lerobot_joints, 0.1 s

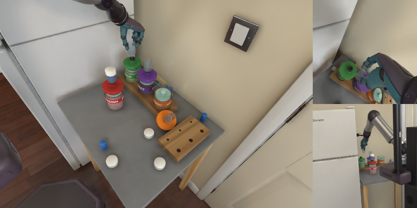R joints -27 42 -44 82 43 32 -20, 685 -18 241, 0 0 -100, 98 -17 0, 26, tips 15 25 124, 24 66 125, 7 67 125, -10 43 56, -22 42 51. Torso joints 703. Camera 171 -468 630, 58 34 -74, 57 -82 7
{"j1.pos": -26.8, "j2.pos": 41.5, "j3.pos": -44.2, "j4.pos": 82.4, "j5.pos": 42.7, "j6.pos": 32.5, "j7.pos": -19.9, "grip.pos": 28, "thumb_x.pos": 15.2, "thumb_y.pos": 24.9, "thumb_z.pos": 124.3, "index_x.pos": 23.6, "index_y.pos": 65.7, "index_z.pos": 125.0, "middle_x.pos": 6.8, "middle_y.pos": 67.0, "middle_z.pos": 125.2, "ring_x.pos": -10.0, "ring_y.pos": 43.3, "ring_z.pos": 55.9, "little_x.pos": -21.9, "little_y.pos": 42.2, "little_z.pos": 50.9, "t1.pos": 702.6}

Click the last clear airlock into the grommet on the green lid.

{"j1.pos": -27.0, "j2.pos": 46.4, "j3.pos": -43.4, "j4.pos": 76.5, "j5.pos": 42.9, "j6.pos": 32.8, "j7.pos": -16.6, "grip.pos": 12, "thumb_x.pos": 17.5, "thumb_y.pos": 53.6, "thumb_z.pos": 114.3, "index_x.pos": 21.6, "index_y.pos": 52.7, "index_z.pos": 121.0, "middle_x.pos": 6.1, "middle_y.pos": 52.8, "middle_z.pos": 119.2, "ring_x.pos": -9.8, "ring_y.pos": 43.6, "ring_z.pos": 55.5, "little_x.pos": -21.5, "little_y.pos": 41.9, "little_z.pos": 51.3, "t1.pos": 702.6}
